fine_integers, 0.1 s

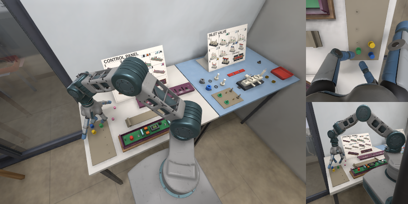R 496 273 77, 0 0 -100, 69 72 0, 24, tips 0 -22 158, 124 0 138, 0 21 158, -124 0 138. Base. Head -23 52. Camera 9 134 758, 56 -24 -79, -39 -92 0
49566,27290,7736,-11696,-29116,21,2440,0,-2197,15766,12390,0,13826,0,2143,15755,-12383,0,13802,0,0,0,-3968,9152

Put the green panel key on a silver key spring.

49331,27505,6925,-11697,-29115,22,2578,0,-2297,15766,12308,0,13886,0,2177,15769,-12391,0,13793,-8,-1,1,-3947,9152
